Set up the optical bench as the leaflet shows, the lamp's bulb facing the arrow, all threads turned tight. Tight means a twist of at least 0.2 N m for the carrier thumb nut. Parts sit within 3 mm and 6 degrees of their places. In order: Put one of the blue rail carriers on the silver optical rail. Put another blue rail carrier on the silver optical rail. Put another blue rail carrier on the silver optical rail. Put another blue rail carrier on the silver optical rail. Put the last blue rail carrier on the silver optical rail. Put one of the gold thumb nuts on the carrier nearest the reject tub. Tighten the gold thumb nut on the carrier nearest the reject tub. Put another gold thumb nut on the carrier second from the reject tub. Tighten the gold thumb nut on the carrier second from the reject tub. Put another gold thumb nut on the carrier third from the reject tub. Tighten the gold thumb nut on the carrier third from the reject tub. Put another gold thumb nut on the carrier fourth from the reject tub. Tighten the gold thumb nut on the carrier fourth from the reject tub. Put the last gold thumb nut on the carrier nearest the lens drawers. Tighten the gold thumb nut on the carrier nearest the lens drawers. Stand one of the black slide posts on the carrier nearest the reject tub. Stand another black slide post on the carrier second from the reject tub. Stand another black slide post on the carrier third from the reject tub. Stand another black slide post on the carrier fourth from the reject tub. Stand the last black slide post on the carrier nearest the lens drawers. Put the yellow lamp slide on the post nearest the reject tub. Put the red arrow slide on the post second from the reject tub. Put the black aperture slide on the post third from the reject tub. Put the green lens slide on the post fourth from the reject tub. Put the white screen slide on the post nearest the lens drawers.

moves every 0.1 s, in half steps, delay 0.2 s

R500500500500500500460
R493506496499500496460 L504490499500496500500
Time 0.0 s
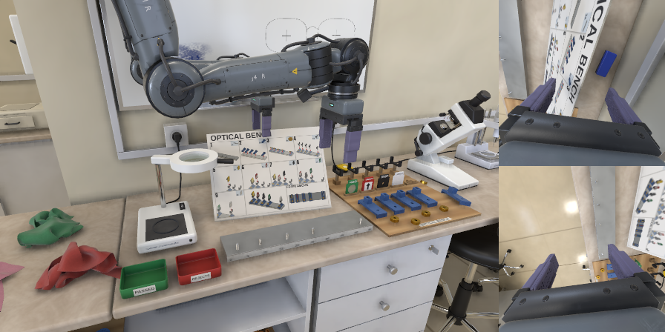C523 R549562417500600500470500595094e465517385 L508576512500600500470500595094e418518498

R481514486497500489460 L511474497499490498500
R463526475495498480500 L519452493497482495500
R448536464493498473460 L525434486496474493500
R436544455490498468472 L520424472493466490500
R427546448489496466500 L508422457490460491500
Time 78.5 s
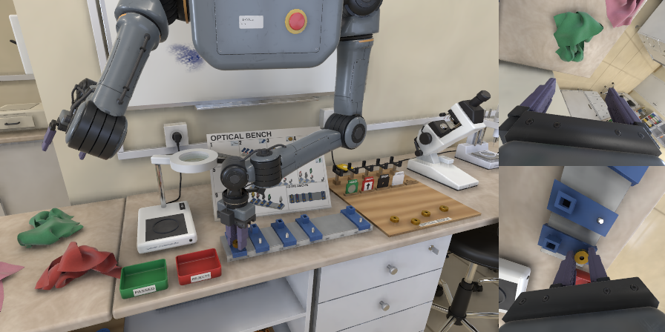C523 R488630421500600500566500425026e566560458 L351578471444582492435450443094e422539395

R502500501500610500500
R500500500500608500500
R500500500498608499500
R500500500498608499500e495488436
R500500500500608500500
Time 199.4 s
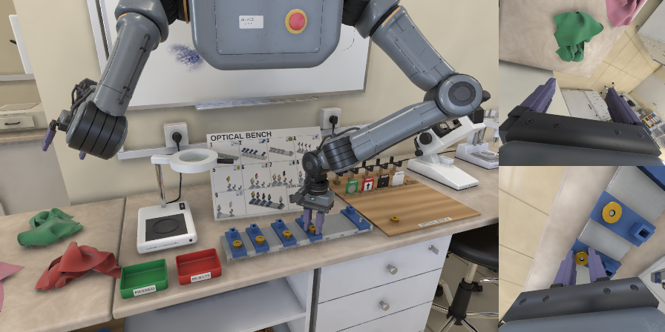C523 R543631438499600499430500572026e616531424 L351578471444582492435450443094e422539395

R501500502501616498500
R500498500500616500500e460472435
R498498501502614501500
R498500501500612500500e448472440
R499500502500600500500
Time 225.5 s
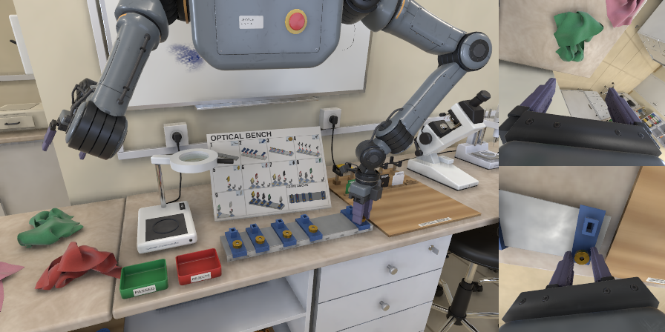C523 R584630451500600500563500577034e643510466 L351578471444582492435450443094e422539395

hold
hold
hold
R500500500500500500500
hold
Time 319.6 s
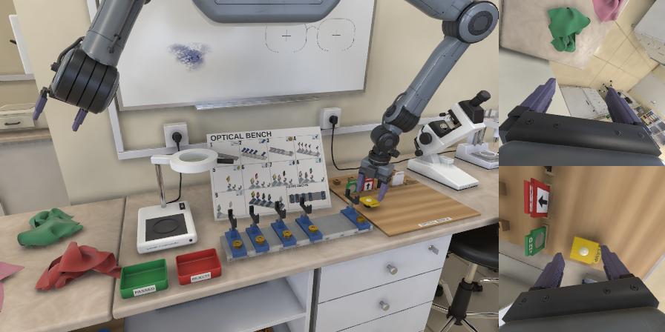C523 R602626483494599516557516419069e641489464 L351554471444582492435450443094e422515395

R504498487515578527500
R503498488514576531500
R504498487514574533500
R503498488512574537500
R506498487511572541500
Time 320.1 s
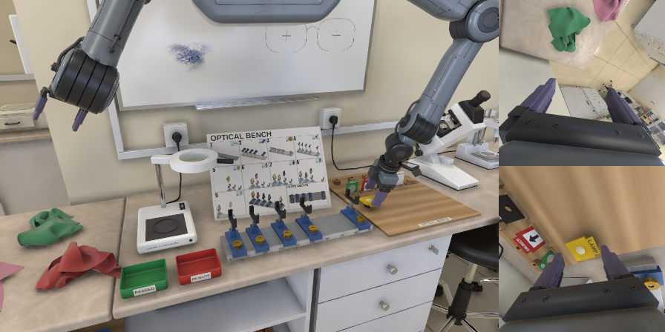C523 R603626480488592536482534408069e640491454 L351554471444582492435450443094e422515395

R505498489511570543500
R504498487510568544500
R504496487507566548500
R503496488507562548500
R504498493506548539500
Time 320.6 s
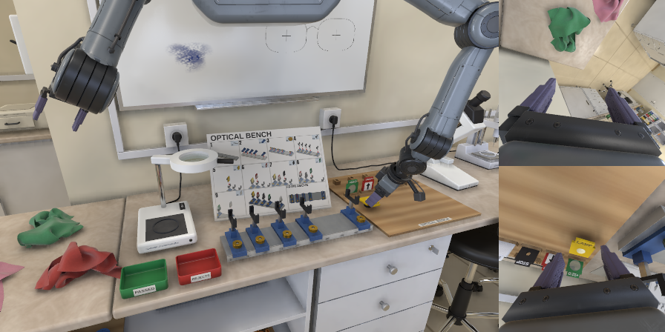C523 R604625476482581555418518446069e635495440 L351554471444582492435450443094e422515395

R500500492503530528500
R501498496502514515500
hold
hold
hold
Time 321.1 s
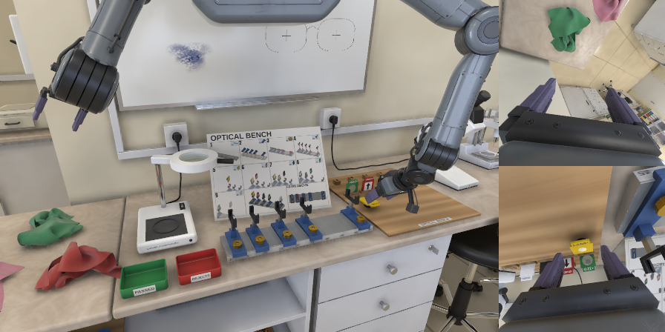C523 R605624475480575563405500470069e631497434 L351554471444582492435450443094e422515395

R496518515500502500500
R492534529
R487536530500502500500
R492528523
R497514512
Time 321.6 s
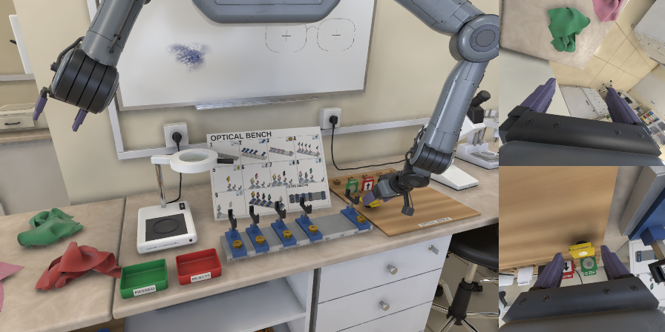C523 R603630479480575563404500471069e627503435 L351554471444582492435450443094e422515395

R499504504
hold
R501500498500500500460
R500500500500500500460
R500500500500500500460
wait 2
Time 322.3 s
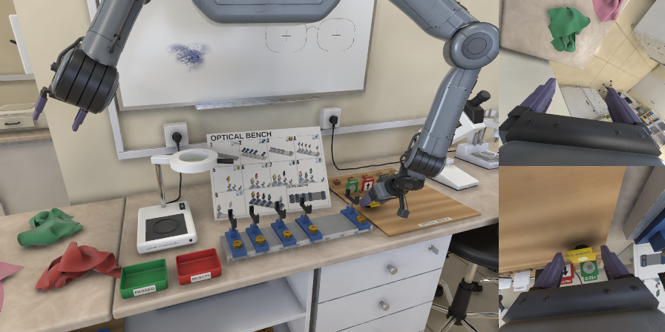C523 R603632481481575563404500471069e626504435 L351554471444582492435450443094e422515395

R500500500500500500460
R500500500500500500490
R500500500500500500490
R500500500500500500490
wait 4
R492478498497502503500
R478454496493506509500
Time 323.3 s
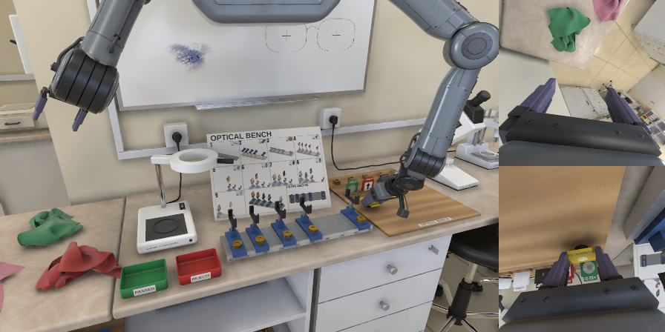C523 R603632481481575563404500471049e626504435 L351554471444582492435450443094e422515395

R454434495484512518500e549442518
R423422493475518530500
R409416491467522534500
R402416487466524534500
R393426489464526533500
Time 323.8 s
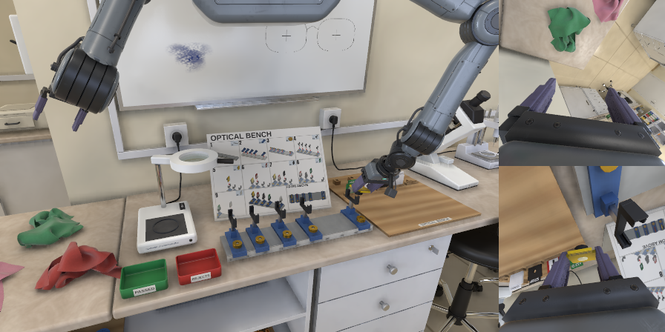C523 R587614479473581552404476487049e638489440 L351554471444582492435450443094e422515395

R383444488461528535500
R373466485459528534500
R370484482458528532500
R367494477456530529500
R367498469455528527500e457566484
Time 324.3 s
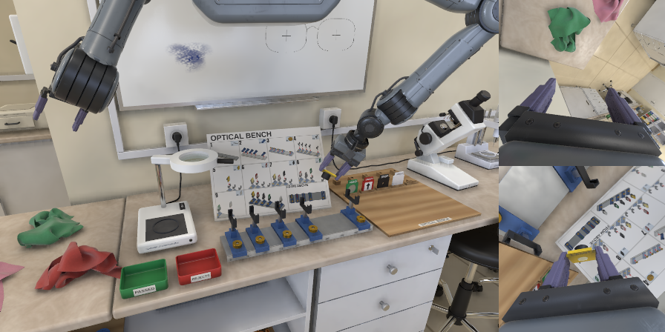C523 R555600475457585530418449526049e639489442 L351554471444582492435450443094e422515395

R374498452453528526500
R380498439452528524500
R386500424451528519500
R390500419450526517500
R392498418450526517500
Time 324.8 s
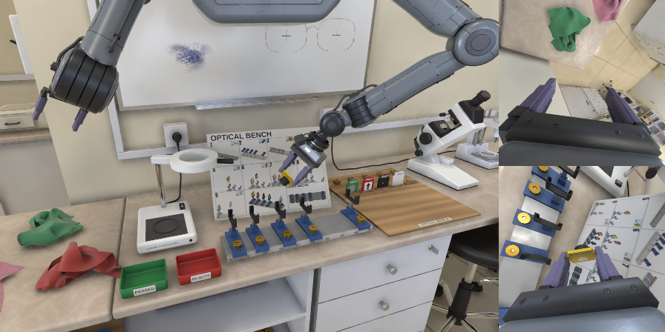C523 R521600461443582506443455569049e624505434 L351554471444582492435450443094e422515395

R394498418450524515500
R394500420449524513500
R400504426449522511500e423538478
R423508441460516509500e439530489
R449508459472510504500
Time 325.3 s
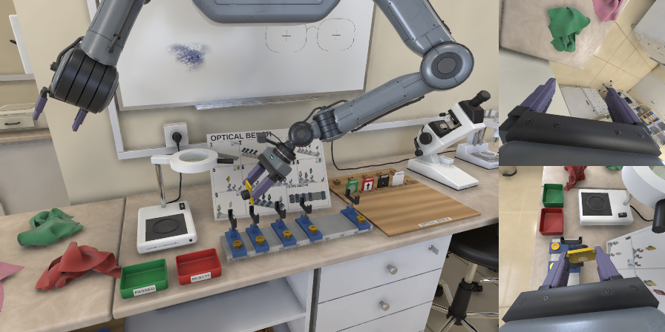C523 R491600440431570484467489594049e603517425 L351554471444582492435450443094e422515395

R476506481485506502500
R493502494
R502500501
hold
hold
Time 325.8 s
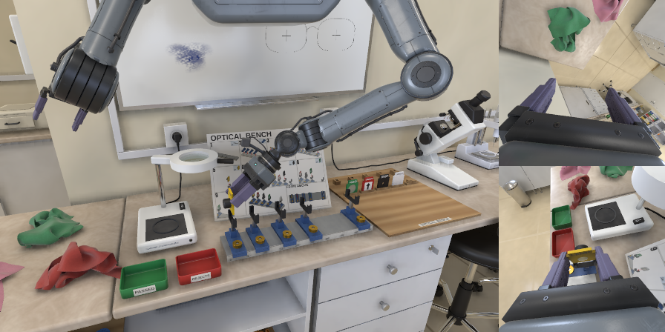C523 R484601434428566479472500596049e597519424 L351554471444582492435450443094e422515395

hold
R500510500
R500520500
R499520502
R502516501
R502518499
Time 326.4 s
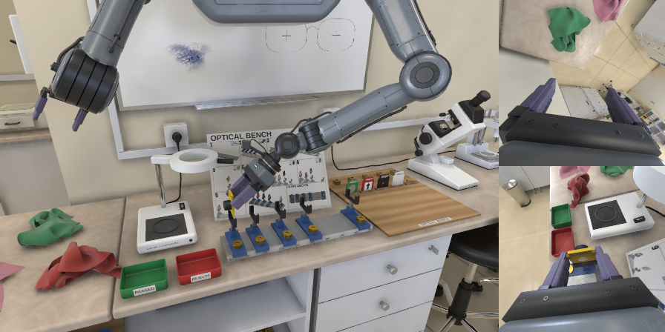C523 R484604434428566479472500596049e596520425 L351554471444582492435450443094e422515395

R501520498
R500522500
R500522500
R500514500
R502506501501500498500
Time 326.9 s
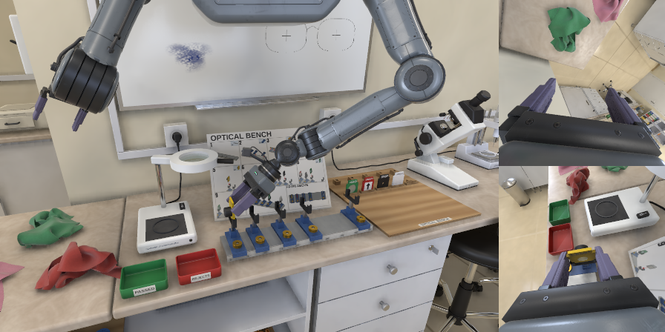C523 R484609434428566479472500596049e594522426 L351554471444582492435450443094e422515395

hold
hold
R502506499501500498516
hold
hold
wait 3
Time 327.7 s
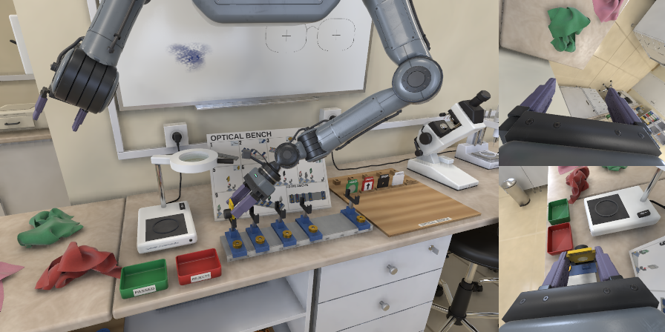C523 R484610434428566479472500596058e594522426 L351554471444582492435450443094e422515395

hold
hold
R508492502
R523480508
R545476517501500496500
R565484527502498492500
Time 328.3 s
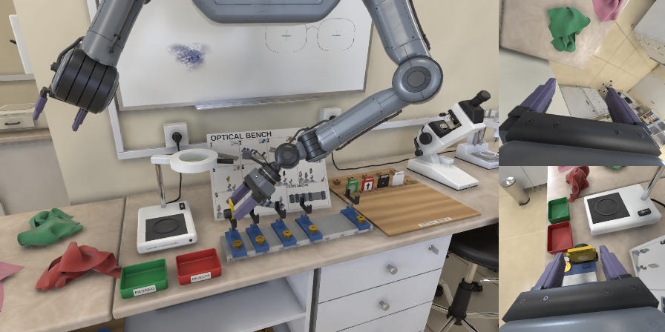C523 R485609434428566479472500596065e596521425 L351554471444582492435450443094e422515395

R585496536505498489500e561476519
R603504548507500483500e570470526
R616506553508500479500
R620506555508498479500
R618506554508498479500
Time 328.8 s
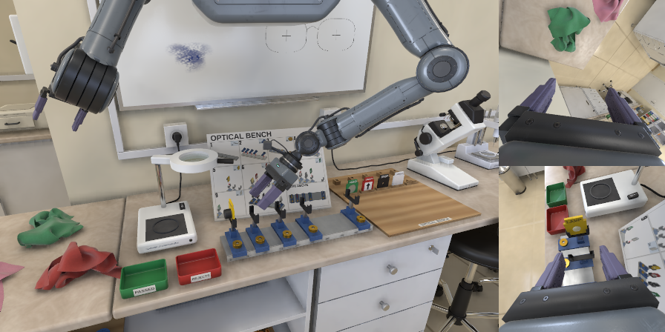C523 R508607444436575481471499596065e613513430 L351554471444582492435450443094e422515395

R618506554508498479500
R619506556508498479500
R619506558506498479500
R616504562506498479500e550458545
R612504569508498479500e545460548
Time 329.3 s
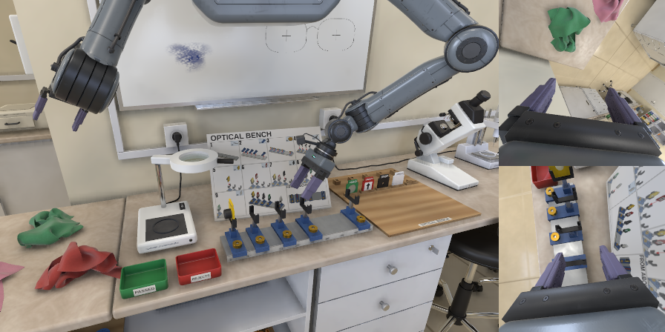C523 R542608459453587486469498595065e629501439 L351554471444582492435450443094e422515395

R608504574508498479500e535464545
R602504579508498479500e527470545
R601504583508498479500
R601504585506498479500
R601508585506498479500
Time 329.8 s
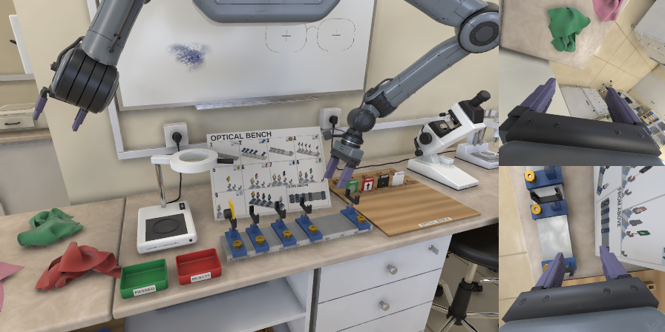C523 R572609478471595492467498594065e639492451 L351554471444582492435450443094e422515395

R601512585506498479500
R598518582506498479463
R596524581508498477500
R582524569507498481500
R559518550504500487500
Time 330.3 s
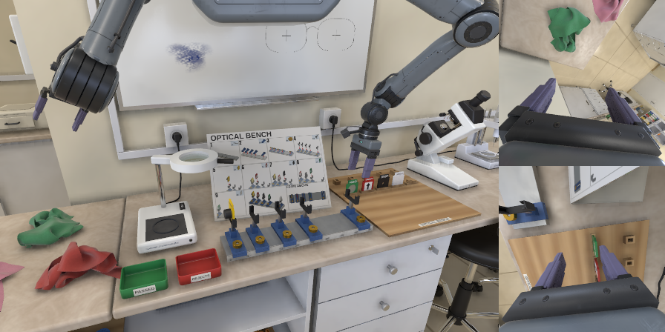C523 R598612499489599496465499594065e640491459 L351554471444582492435450443094e422515395

R536510529503500490500
R514504510
hold
hold
hold
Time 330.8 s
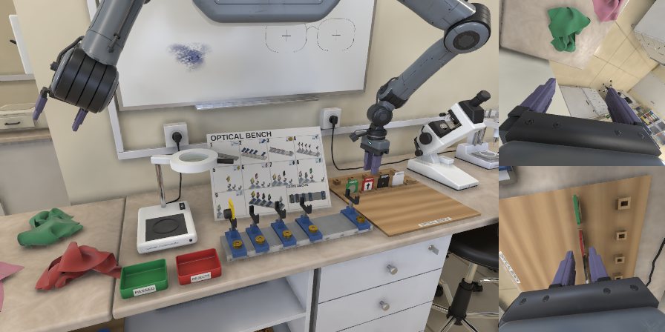C523 R612616511500600500465500594028e639494462 L351554471444582492435450443094e422515395

hold
R496522501500506500500
R494544500500512500500
R492548498
R498538499
R502520501
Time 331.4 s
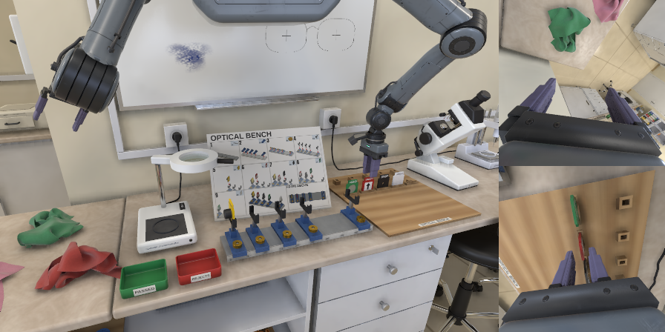C523 R611622511500600500470500595028e635500462 L351554471444582492435450443094e422515395

R502506501
hold
R500500500500502500472
hold
hold
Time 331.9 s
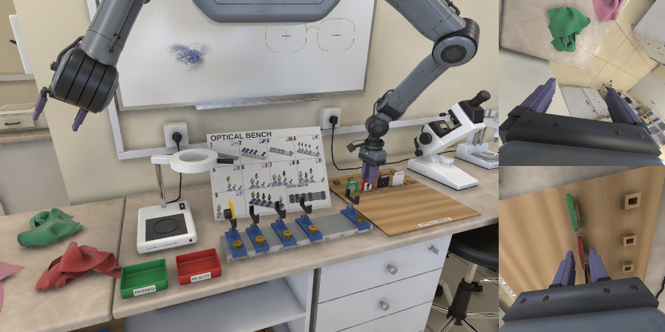C523 R611626511500600500470500595028e633502462 L351554471444582492435450443094e422515395

hold
hold
hold
hold
hold
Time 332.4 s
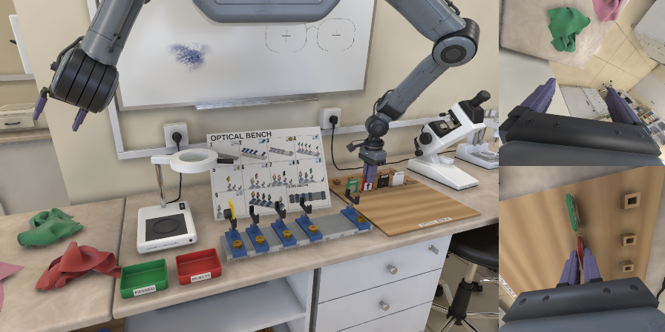C523 R611626511500600500470500596006e633502462 L351554471444582492435450443094e422515395

hold
hold
R498480499500498500500e513482504
R493458494500496500500e526466503
R475446476499486502500
R452442455498476501500
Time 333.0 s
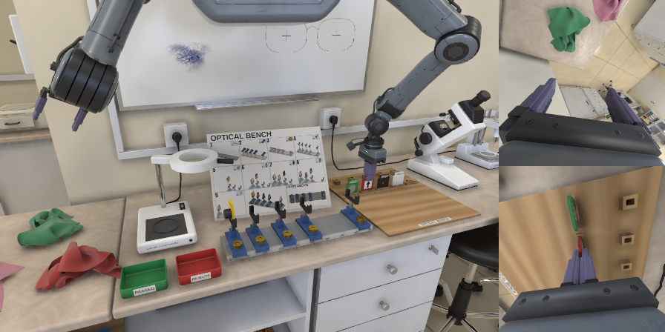C523 R610621510500600500469500595004e636499462 L351554471444582492435450443094e422515395

R436436440498468501500
R427432434498462501500
R423438428495460503500
R417450425495458505500
R412466421495458505500
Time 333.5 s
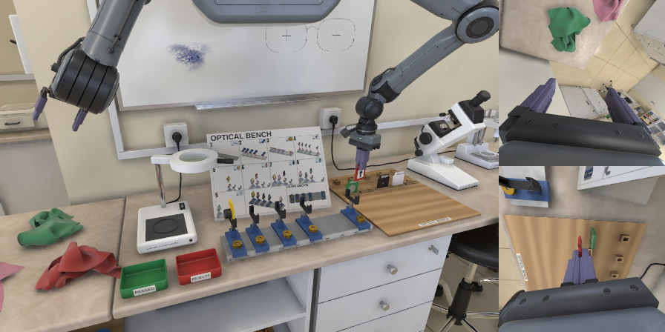C523 R593604495499600498441501581004e643486461 L351554471444582492435450443094e422516395

R409480416495460505500
R405492415496460505500
R404498419496460505500
R403500425496462505500e463554471
R397500429496462505500e457558477
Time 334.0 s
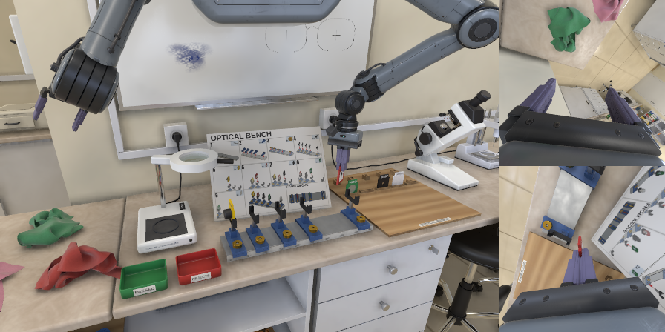C523 R567598472496600493414501552004e638495454 L351554471444582492435450443094e422515395

R393500437498460506500
R390500442500460506500
R389500446501462504500e441570533
R387498450503462503500
R389498450506460502500
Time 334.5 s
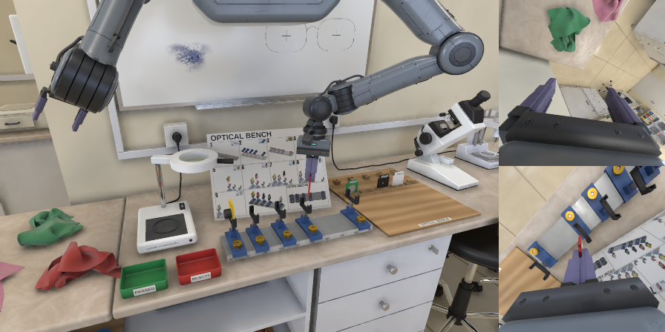C523 R537599455495599490402497517004e624512454 L351554470444582492435450443094e422515394

R391500444506460500500
R392500447509460498500
R398498450509464498500
R422498461507472498500
R449500475505480497500
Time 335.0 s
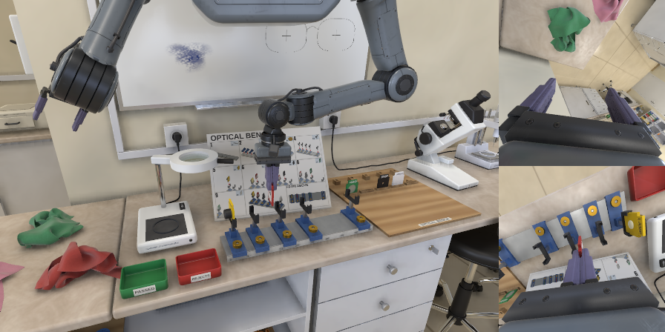C523 R507598443498600497402498480004e594531470 L351554471444582492435450443094e422515394

R476500489
hold
R501500498500500500500
hold
hold
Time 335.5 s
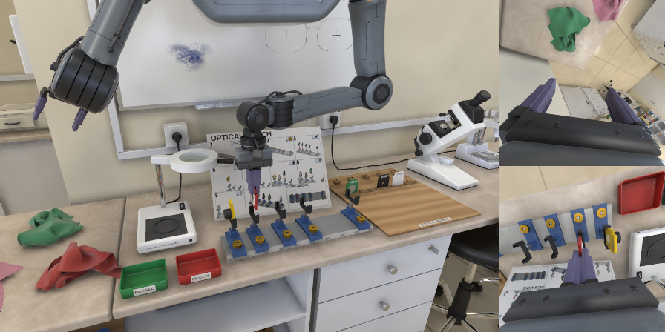C523 R500598439500600500404500471004e585534470 L351554471444582492435450443094e422515395

R500510500
R500518500
R500518500
R500514500
R500518500
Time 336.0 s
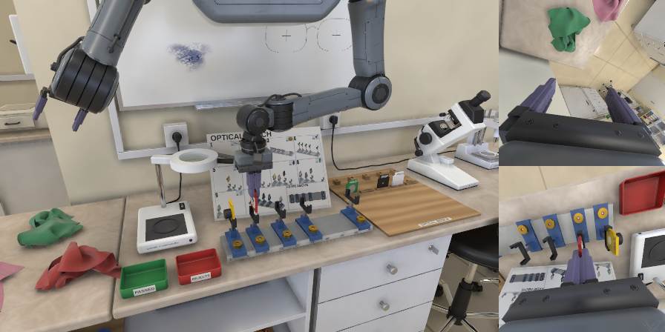C523 R500601439500600500404500471004e584534470 L351554471444582492435450443094e422515395

R500522500
R500522500
R500520500
R500514500
hold
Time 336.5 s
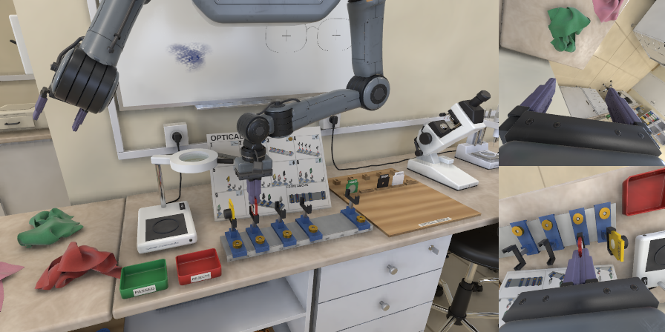C523 R500607439500600500404500471004e583534471 L351554471444582492435450443094e422515395

hold
R500504500500500500520
hold
hold
hold
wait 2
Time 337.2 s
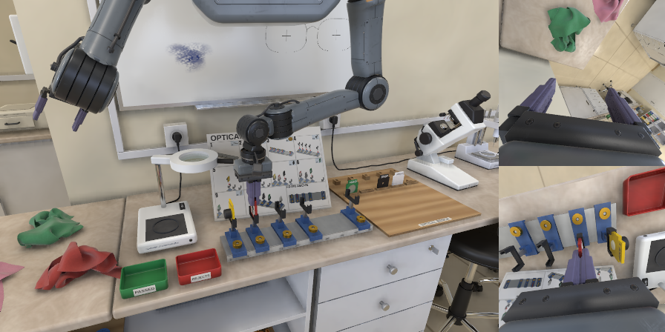C523 R500608439500600500404500471018e582534471 L351554471444582492435450443094e422515395

R500488500
R500466500
R514454508500504500500
R538454521500514500500
R566466539501524498500
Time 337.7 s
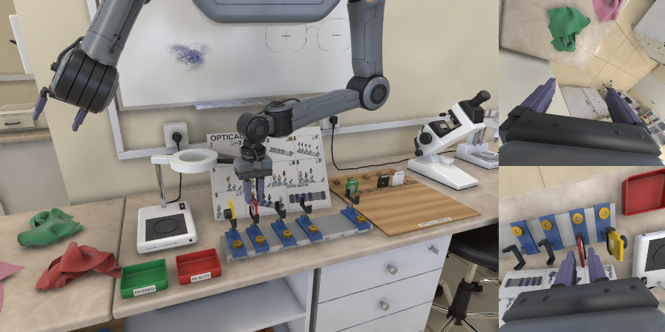C523 R500603439500600500404500472024e585533471 L351554471444582492435450443094e422515395

R592486557501532498500
R606498567500536500500
R610502568500538500500
R608502566500538500500
R606500565502536501500e601424460
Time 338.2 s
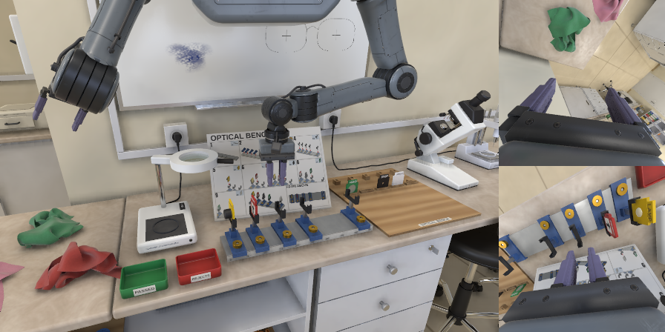C523 R523597453500600500400500498024e612522472 L351554471444582492435450443094e422515395

R604500565502534501500e583426451
R598500565500534500500e565432448
R599500563500534500500e550438462
R604500567501534498500
R609500570501536498500
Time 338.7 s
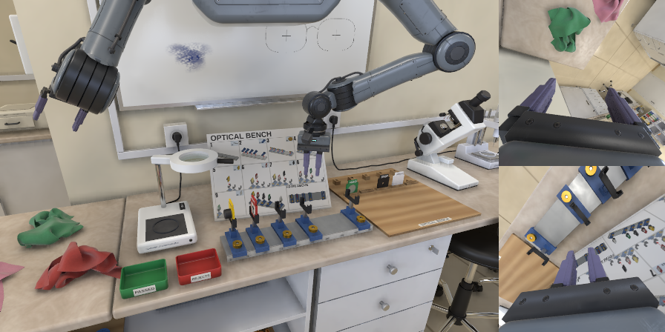C523 R551597470499600499405500532024e633502459 L351554471444582492435450443094e422515395

R610500568500536500500
R608502568500536500500
R608502568501538498500
R606502567500536500500
R608510568500536500500
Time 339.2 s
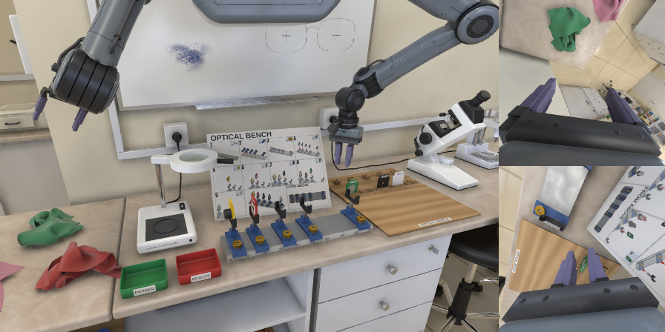C523 R582597488500600500422500562024e644483465 L351554471444582492435450443094e422516395

R606520567502538501504e509462527
R602536564502538501500
R599550561500538500500
R593560555500536500500
R580560548501532498500
